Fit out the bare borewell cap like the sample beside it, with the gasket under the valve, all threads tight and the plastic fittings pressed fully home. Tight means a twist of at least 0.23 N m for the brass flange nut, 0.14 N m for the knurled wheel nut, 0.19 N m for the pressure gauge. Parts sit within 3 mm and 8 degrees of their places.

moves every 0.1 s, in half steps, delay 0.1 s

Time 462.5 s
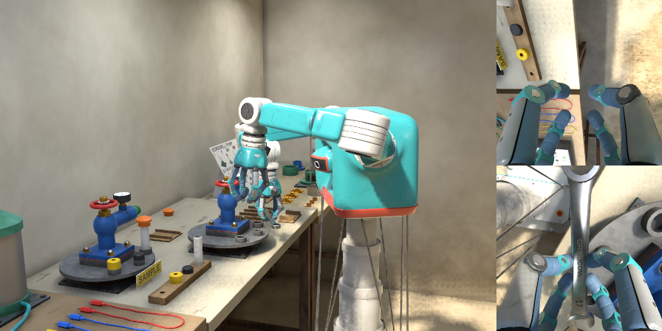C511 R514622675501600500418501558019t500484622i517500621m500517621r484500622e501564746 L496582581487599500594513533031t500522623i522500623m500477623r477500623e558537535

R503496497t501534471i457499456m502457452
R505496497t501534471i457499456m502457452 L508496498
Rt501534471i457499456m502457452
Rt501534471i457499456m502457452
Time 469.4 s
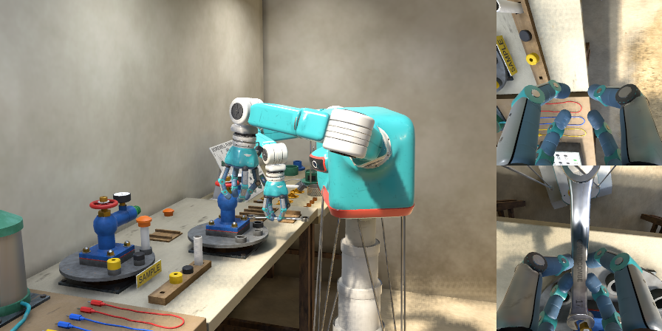C511 R522626685501600500413501450019t500484622i517500621m500517621r484500622e503564754 L492582583487599500595513530031t500522623i522500623m500477623r477500623e553537536

Rt501534471i457499457m502457453
Rt501534471i457499457m502457453
Rt501534471i457499457m502457453r543499452
R504488499t501534471i457499457m502457453r543499452
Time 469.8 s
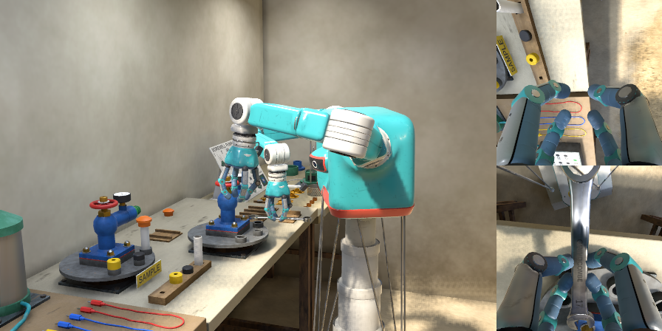C511 R523626685501600500413501450019t500484622i517500621m500517621r484500622e503564754 L492582583487599500595513530031t500522623i522500623m500477623r477500623e553537536

R512464499t501534471i457499457m502457453r543499452
R516446500t501534471i457499457m502457453r543499452
R513440501t501534471i457499457m502457453r543499452
R507450502t501534471i457499457m502457453r543499452
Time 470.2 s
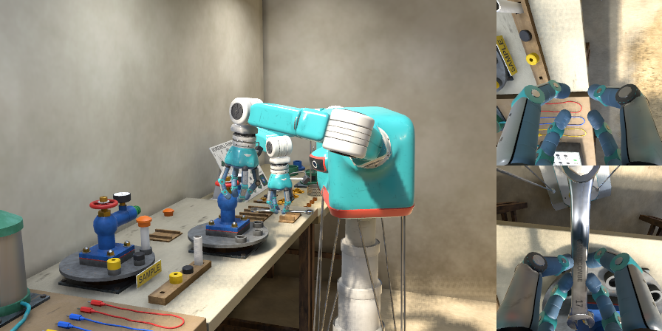C511 R525618685501600500413501450019t500484622i517500621m500517621r484500622e502560754 L492582583487599500595513530031t500522623i522500623m500477623r477500623e553537536

R502472501t501534471i457499457m502457453r543499452
Rt501534471i457499457m502457453r543499452
Rt501534471i457499457m502457453r543499452
Rt501534471i457499457m502457453r543499452
Rt501534471i457499457m502457453r543499452
Rt501534471i457499457m502457453r543499452
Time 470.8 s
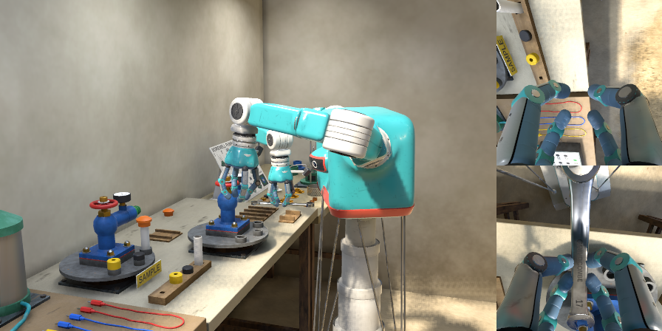C511 R525614685501600500413501450019t500484622i517500621m500517621r484500622e502557754 L492582583487599500595513530031t500522623i522500623m500477623r477500623e553537536

R502498500t501534471i457499457m502457453r543499452
Rt501534471i457499457m502457453r543499452
Rt501534471i457499457m502457453r543499452
Rt501534471i457499457m502457453r543499452
Rt501534471i457499457m502457453r543499452
Rt501534471i457499457m502457453r543499452
Rt501534471i457499457m502457453r543499452 B500500494
Rt501534471i457499457m502457453r543499452 B499500481
Rt501534471i457499457m502457453r543499452 B498500464
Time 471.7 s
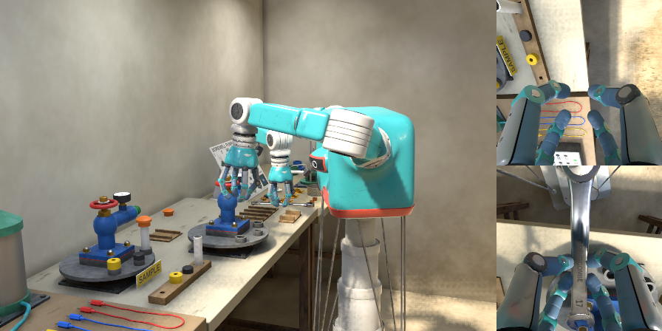C511 R525614685501600500413501451019t500484622i517500621m500517621r484500622e502557754 L492582584487599500595513530031t500522623i522500623m500477623r477500623e553537536

Rt501534471i457499457m502457453r543499452 L503496503 B497499450
R500498502t501534471i457499457m502457453r543499452 B497498440
Rt501534471i457499457m502457453r543499452 B497496431
Rt501534471i457499457m502457453r543499452 L498498500 B496495426
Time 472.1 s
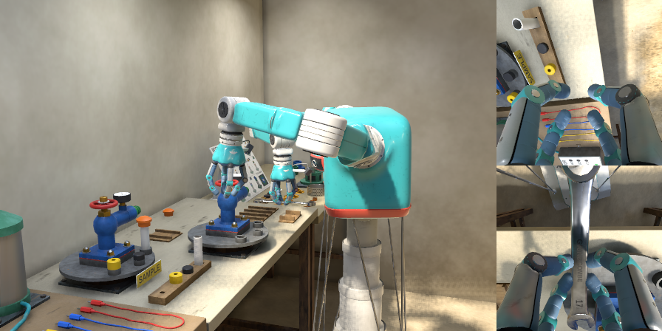C511 R528614694501600500407501464019t500484622i517500621m500517621r484500622e518557766 L480582598487599502598513515031t500522623i522500623m500477623r477500623e529537543

Rt501534471i457499457m502457453r543499452 B496493428
Rt501534471i457499457m502457453r543499452 B497490432
Rt501534471i457499457m502457453r543499452 B497488441
Rt501534471i457499457m502457453r543499452 B497487453
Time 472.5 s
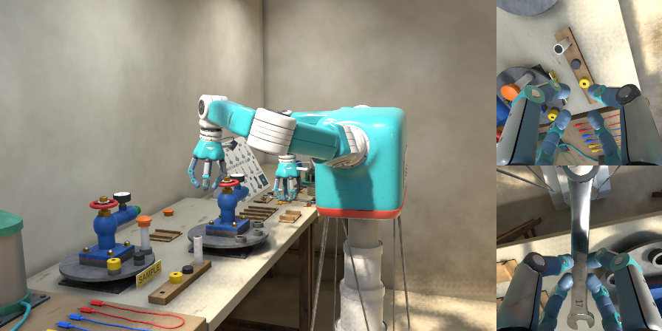C511 R533614704501600500401501484019t500484622i517500621m500517621r484500622e537557777 L467582620487599505599513495031t500522623i522500623m500477623r477500623e505537555

Rt501534471i457499457m502457453r543499452 L503498497 B497485467
Rt501534471i457499457m502457453r543499452 B498483484
Rt501534471i457499457m502457453r543499452
Rt501534471i457499457m502457453r543499452 L503496497
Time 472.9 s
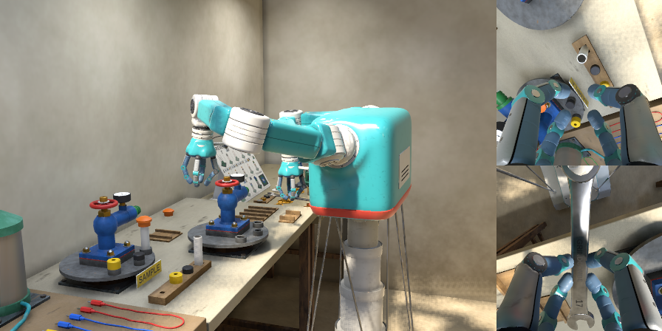C511 R535614707501600500400501491019t500484622i517500621m500517621r484500622e543557779 L463582628488599505598513488031t500522623i522500623m500477623r477500623e499537559

Rt501534471i457499457m502457453r543499452
Rt501534471i457499457m502457453r543499452
Rt501534471i457499457m502457453r543499452
Rt501534471i457499457m502457453r543499452 L502498500
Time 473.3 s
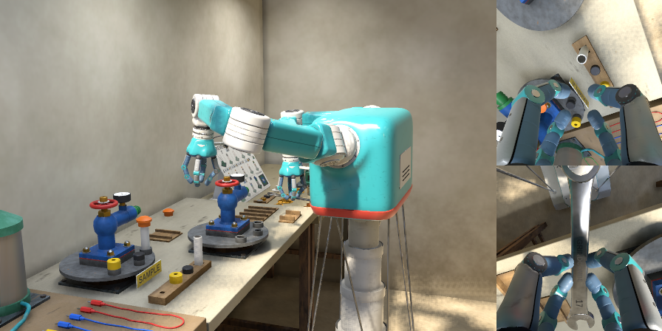C511 R536614707501600500400501491019t500484622i517500621m500517621r484500622e543557779 L464582628488599506598513488031t500522623i522500623m500477623r477500623e499537559

Rt501534471i457499457m502457453r543499452
Rt501534471i457499457m502457453r543499452
Rt501534471i457499457m502457453r543499452
R500498502t501534471i457499457m502457453r543499452 B500500500
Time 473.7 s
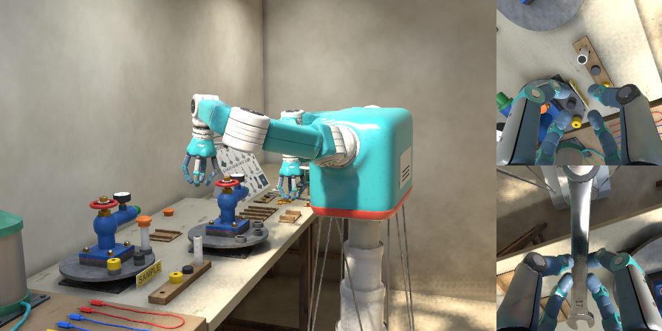C511 R536614707501600500400501491019t500484622i517500621m500517621r484500622e544557779 L464582628488599506598513487031t500522623i522500623m500477623r477500623e499537559

R502504518500508500500t501534471i457499457m502457453r543499452
R506510542500520500500t501534471i457499457m502457453r543499452
R505518569500538500500t501534471i457499457m502457453r543499452
R504528590500556500500t501534471i457499457m502457453r543499452
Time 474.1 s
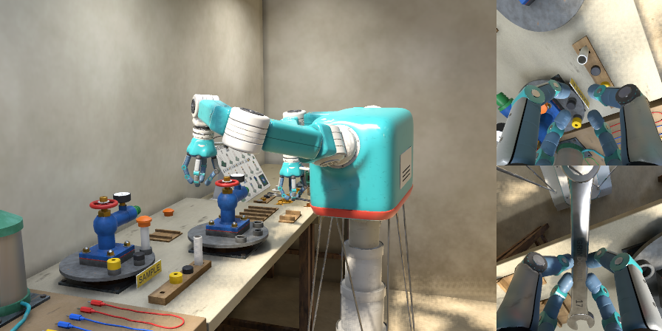C511 R537615711501600500400501498019t500484622i517500621m500517621r484500622e547558783 L464582628488599506598513487031t500522623i522500623m500477623r477500623e498537560

R504532600500572500500t501534471i457499457m502457453r543499452 L501498498
R507530601502580500500t501534471i457499457m502457453r543499452
R507530601502582500500t501534471i457499457m502457453r543499452
R504534600502582500500t501534471i457499457m502457453r543499452
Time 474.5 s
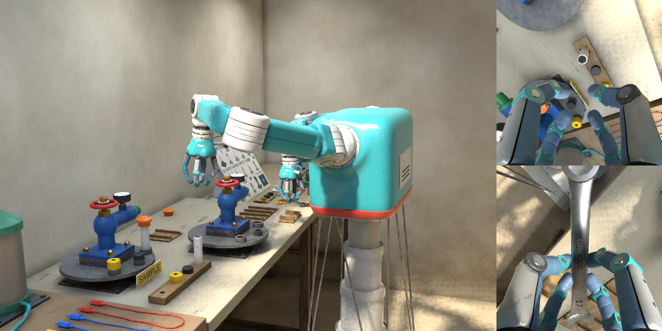C511 R537622732501600499412502547019t500484622i517500621m500517621r484500622e562561800 L464582628488599506598513487031t500522623i522500623m500477623r477500623e499537559

R504536600500576498500t501534471i457499457m502457453r543499452
R505536596500564498500t501534471i457499457m502457453r543499452
R505536577502544500500t501534471i457499457m502457453r543499452
R505534552502522501500t501534471i457499457m502457453r543499452
